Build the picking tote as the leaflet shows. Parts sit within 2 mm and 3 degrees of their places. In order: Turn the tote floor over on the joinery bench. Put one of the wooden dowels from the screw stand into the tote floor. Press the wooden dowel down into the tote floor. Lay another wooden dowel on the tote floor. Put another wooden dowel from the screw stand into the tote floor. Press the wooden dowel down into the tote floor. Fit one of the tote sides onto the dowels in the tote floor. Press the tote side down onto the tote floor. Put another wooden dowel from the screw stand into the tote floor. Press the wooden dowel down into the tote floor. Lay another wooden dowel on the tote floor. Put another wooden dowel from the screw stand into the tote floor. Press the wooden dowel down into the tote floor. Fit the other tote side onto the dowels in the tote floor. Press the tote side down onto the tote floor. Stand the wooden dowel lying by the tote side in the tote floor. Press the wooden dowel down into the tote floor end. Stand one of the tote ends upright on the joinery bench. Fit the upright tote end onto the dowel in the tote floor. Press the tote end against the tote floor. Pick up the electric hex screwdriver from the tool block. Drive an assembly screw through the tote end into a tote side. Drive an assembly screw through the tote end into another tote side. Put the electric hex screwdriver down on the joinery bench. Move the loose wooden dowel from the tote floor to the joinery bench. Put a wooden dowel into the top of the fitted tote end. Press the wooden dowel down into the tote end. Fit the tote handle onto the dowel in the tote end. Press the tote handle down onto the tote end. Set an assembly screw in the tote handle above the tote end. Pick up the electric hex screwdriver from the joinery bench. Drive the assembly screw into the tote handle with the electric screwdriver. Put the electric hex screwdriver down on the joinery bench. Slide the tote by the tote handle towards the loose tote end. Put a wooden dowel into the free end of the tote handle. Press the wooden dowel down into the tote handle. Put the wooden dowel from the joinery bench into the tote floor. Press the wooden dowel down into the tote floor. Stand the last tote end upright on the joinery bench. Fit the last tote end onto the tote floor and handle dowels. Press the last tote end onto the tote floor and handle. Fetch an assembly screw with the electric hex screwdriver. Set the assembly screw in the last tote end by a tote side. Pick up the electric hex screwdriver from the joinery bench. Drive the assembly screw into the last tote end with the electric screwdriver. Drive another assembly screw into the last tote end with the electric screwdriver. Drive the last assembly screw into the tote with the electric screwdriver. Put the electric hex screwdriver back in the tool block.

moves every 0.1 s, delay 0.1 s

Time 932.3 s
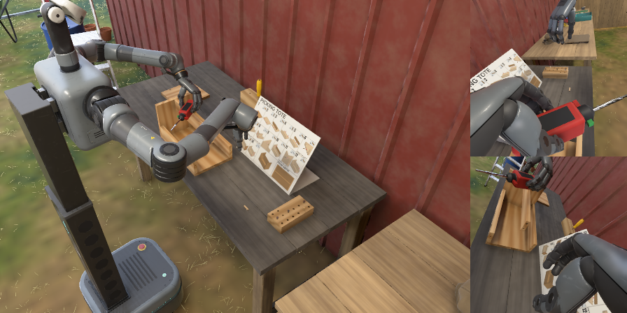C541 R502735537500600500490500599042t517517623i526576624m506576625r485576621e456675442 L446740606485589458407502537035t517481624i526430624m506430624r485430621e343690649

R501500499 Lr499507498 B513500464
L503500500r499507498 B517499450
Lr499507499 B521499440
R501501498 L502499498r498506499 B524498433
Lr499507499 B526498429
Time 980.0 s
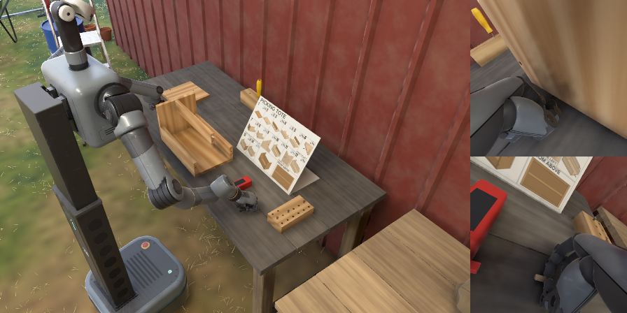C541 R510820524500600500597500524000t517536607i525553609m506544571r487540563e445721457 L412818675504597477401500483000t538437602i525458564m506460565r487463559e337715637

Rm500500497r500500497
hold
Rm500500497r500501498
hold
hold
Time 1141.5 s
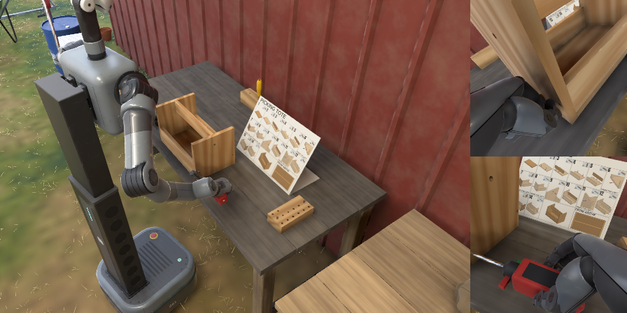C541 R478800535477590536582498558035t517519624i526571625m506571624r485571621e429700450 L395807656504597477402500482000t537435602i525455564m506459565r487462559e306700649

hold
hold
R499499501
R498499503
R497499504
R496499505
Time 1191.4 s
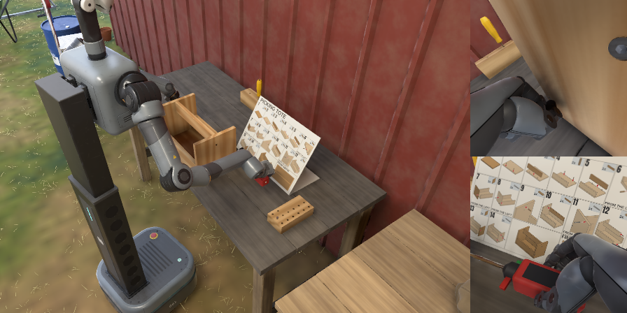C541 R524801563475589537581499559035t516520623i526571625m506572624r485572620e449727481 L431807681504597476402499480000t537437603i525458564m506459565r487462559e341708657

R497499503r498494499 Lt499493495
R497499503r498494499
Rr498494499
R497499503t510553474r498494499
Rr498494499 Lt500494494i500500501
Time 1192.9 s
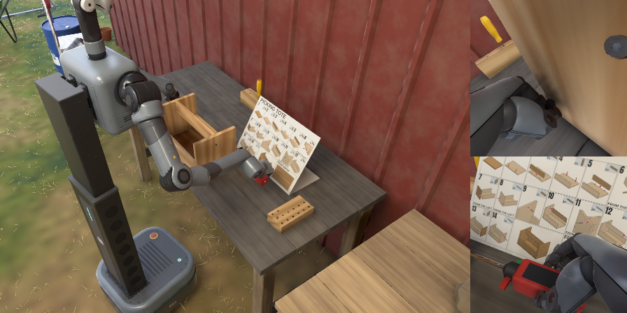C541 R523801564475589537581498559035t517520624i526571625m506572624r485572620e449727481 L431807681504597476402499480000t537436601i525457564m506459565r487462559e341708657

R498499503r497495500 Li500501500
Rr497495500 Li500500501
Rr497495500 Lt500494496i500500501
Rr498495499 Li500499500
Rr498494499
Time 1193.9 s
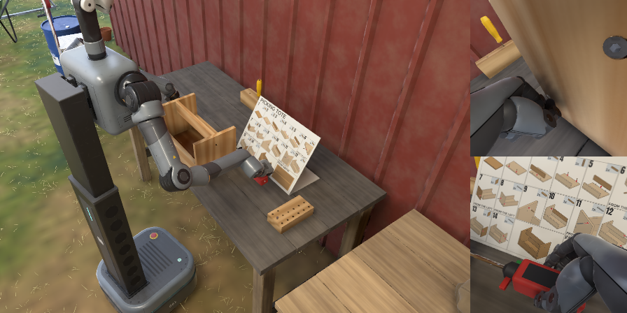C541 R523801564475589537581498559035t516519624i526571625m506571624r485572620e449728481 L431807681504597476402499480000t537435601i525455564m506459565r487462559e341708657

R497499503r497495499 Lt500496496
Rr497495500
Rr497495500
Rr497495500
Rr498495499
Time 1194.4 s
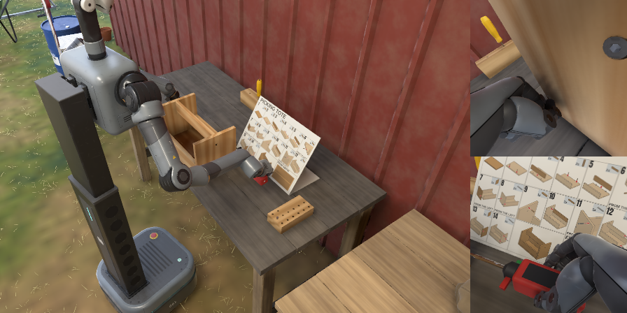C541 R522801564475589537581498559035t516519624i526571625m506571624r485572620e449728481 L431807681504597476402499480000t537435601i525455564m506459565r487462559e341708657

R497499503r498495499
Rr498495499
Rr498495499
Rr497495499 Lt500496497
Rr497495499
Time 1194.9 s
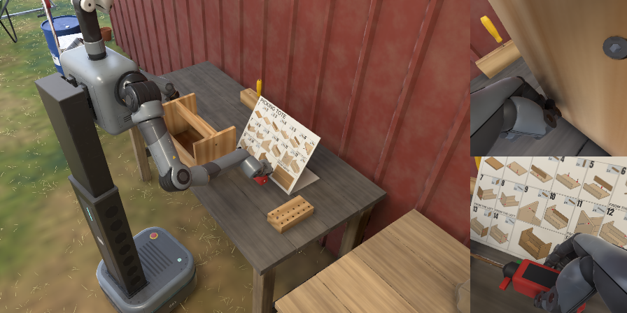C541 R522801565475589537581498559035t516519624i526571625m506571624r485572620e448728481 L431807681504597476402499480000t537435601i525455564m506459565r487462559e341708657

Rt510553473r497495500
Rr497495500
Rr497495499 Lt500497497
Rr498495499
Rr498495499
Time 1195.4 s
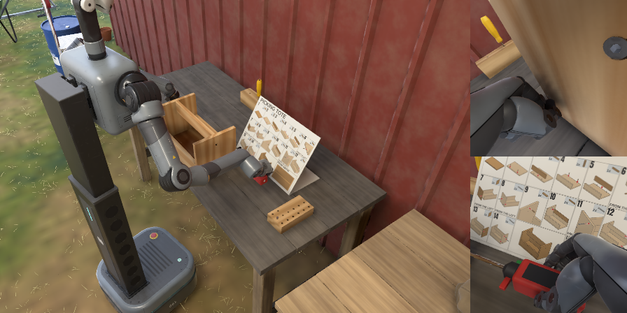C541 R522801565475589537581498559035t516519624i526571625m506571624r485572620e448728481 L431807681504597476402499480000t537435601i525455564m506459565r487462559e341708657

Rr497495499
Rr497495499
Rr497495500 Lt501496497
Rt511553473r497495500
Rr497495500
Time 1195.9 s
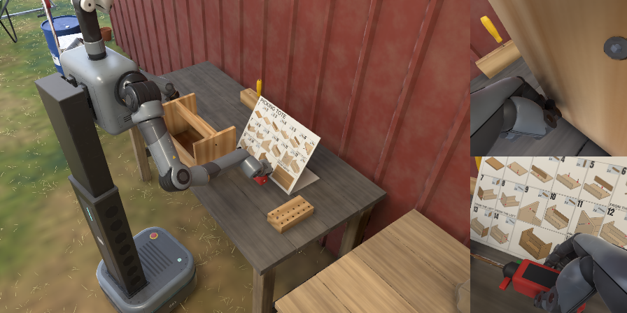C541 R522801565475589537581498559035t516519624i526571625m506571624r485572620e448728481 L431807681504597476402499480000t537436601i525456564m506459565r487462559e341708657

Rr498495499
Rr498495499 Lt500496497
Rr498495499
Rr498495499
Rr498495499
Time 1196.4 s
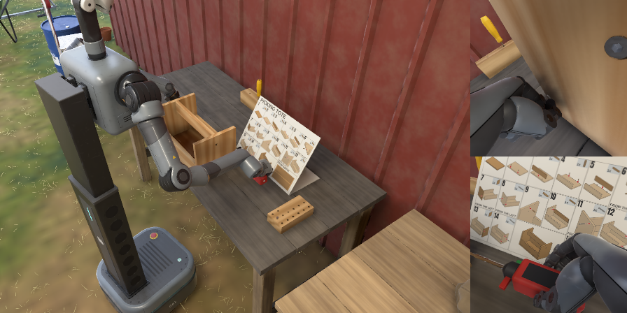C541 R522801565475589537581498559035t517519624i526571625m506571624r485572620e448728481 L431807681504597476402499480000t537436602i525456564m506459565r487462559e341708657

Rr497495499
Rr497495500
Rr497495500
Rr497495499
Rr498495499
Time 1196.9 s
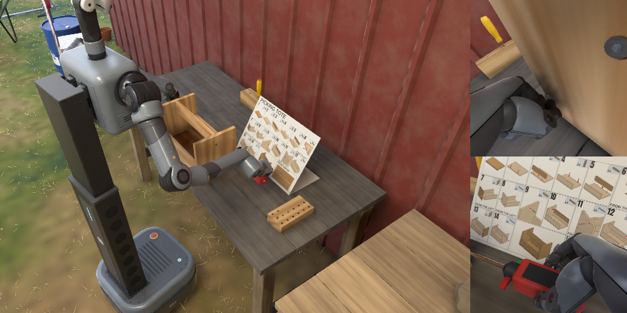C541 R522801565475589537581498559035t517519624i526571625m506571624r485572620e449728481 L431807681504597476402499480000t537436602i525456564m506459565r487462559e341708657

Rr498495499
Rr497495499
Rr497495499
Rr497495499
Rr497495500
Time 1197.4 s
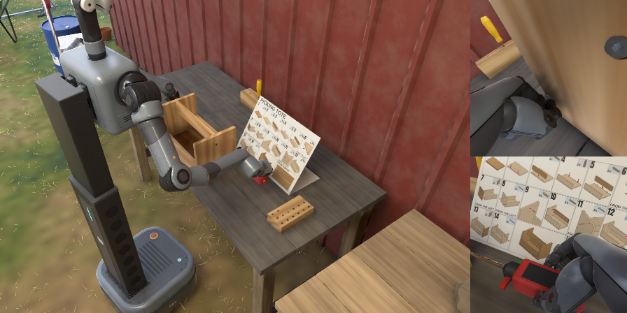C541 R522801565475589537581498559035t517519624i526571625m506571624r485572620e449728481 L431807681504597476402499480000t537436602i525456564m506459565r487462559e341708657

Rr497495500
Rr497495499
Rr498495499
R498499502r498495499
Rt509554473r497495499
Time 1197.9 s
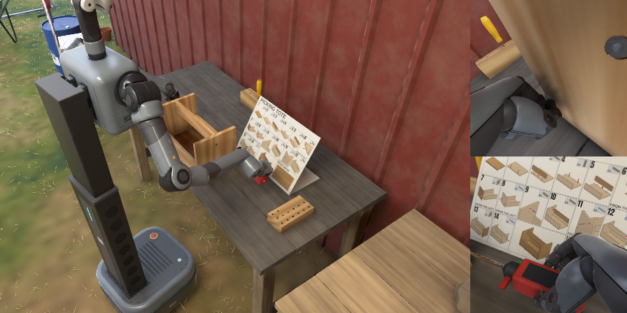C541 R522801565475589537581498559035t517519624i526571625m506571624r485572620e448728481 L431807681504597476402499480000t537436602i525456564m506459565r487462559e341708657

Rr497495499
Rr497495500
R497500503r497495500
Rr497495499
R496499504r498495499 Lt500495497
R496499505r498495499
R495499505r497495499
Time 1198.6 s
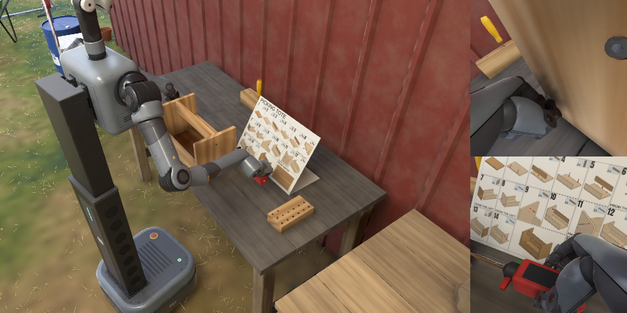C541 R522801565475589537581498559035t516519624i526571625m506571624r485572620e448728481 L431807681504597476402499480000t537435602i525456564m506459565r487462559e341708657

Rr497495499
Rr497495499
Rt511554473r497495500
R496500505r497495500 Lt500496496
Rr497495500
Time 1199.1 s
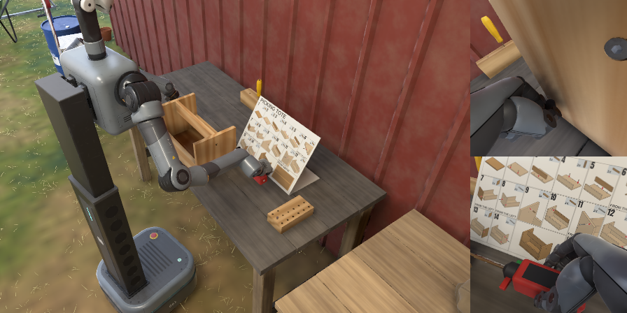C541 R522801565476589537581498558035t516519624i526571625m506571624r485572620e448728481 L431807682504597476402499480000t537435602i525456564m506459565r487462559e341708657

R495500505r498495499
Rr498495499
Rr498495499
Rm500484495r497495499
Rr497495499
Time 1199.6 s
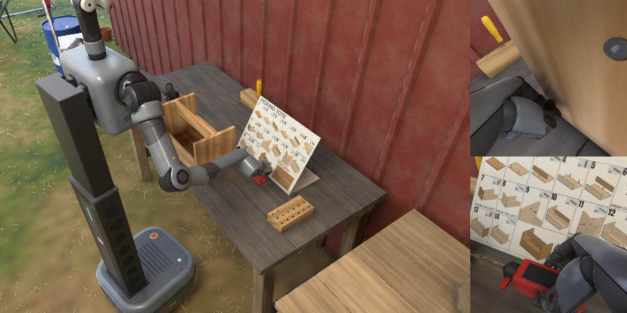C541 R522801565476590537581498559035t517519624i526571625m506571624r485572620e448728481 L431807682504597476402499480000t537436602i525456564m506459565r487462559e341708657

Rr497495499
R495500505r497495500
Rr497495500
Rr497495500 Lt501495496
Rr497495499
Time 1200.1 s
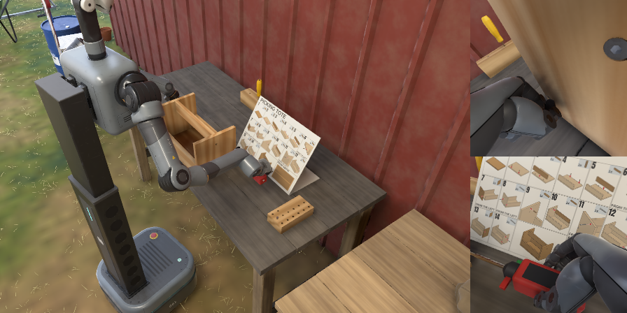C541 R522801566476590537581498559035t517519624i526571625m506571624r485572620e448728481 L431807682504597476402499479000t536436602i525456564m506459565r487462559e341708657

Rr498495499
R495499505r498495499
Rr497495499
Rr497495499
R495500505r497495499
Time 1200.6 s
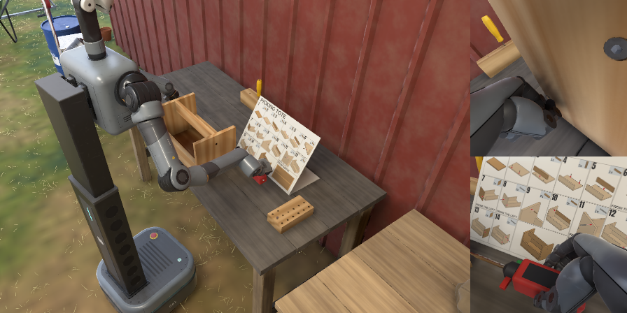C541 R521801566476590537581498558035t517519624i526571625m506571624r485572620e448728481 L431807682504597476402499479000t537436602i525456564m506459565r487462559e341708657

Rr497495500
Rr497495500
R496500506r497495500
Rr497495499
R495500505r498495499
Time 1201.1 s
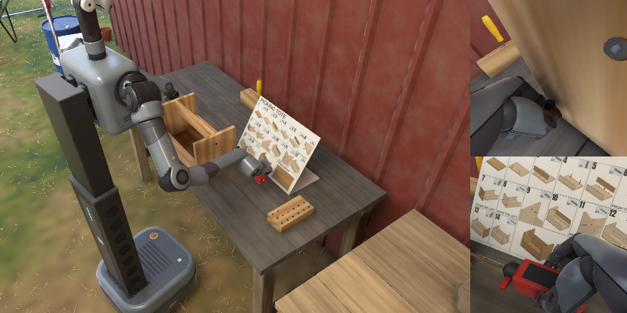C541 R522801566476590537581497558035t516519624i526571625m506571624r485572620e448728482 L431807682504597476402499479000t537436602i525456564m506459565r487462559e341708657

Rr498495499
R495500505r497495499
Rr497495499
R495500505r497495499 Lt501494496
Rr497495500
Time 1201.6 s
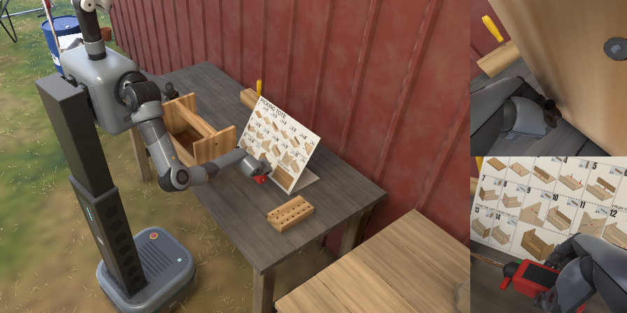C541 R521801566476590537581497558035t516519624i526571625m506571624r485572620e448728482 L431807682504597476402499479000t537436602i525456564m506459565r487462559e341708657

R495500505r497495500
Rr497495500
Rr497495499 Li500500501
R495500505r498495499
Rr497495499 Lt502495496
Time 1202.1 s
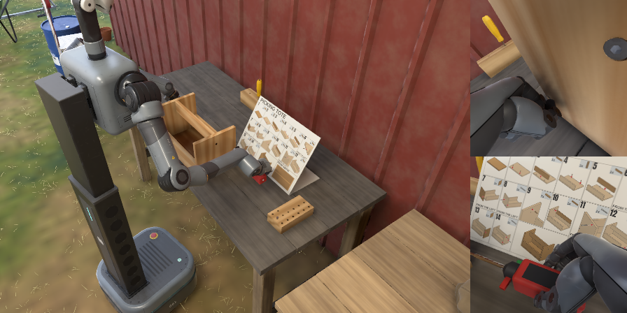C541 R521801566476590537581497558035t516519624i526571625m506571624r485572620e447729482 L431807682504597476402499479000t537435602i525455564m506459565r487462559e341708657

Rt511554472r497495499
R495500505r497495499
Rr497495500
R495500505r497495500 Lt501495496
Rr497495500
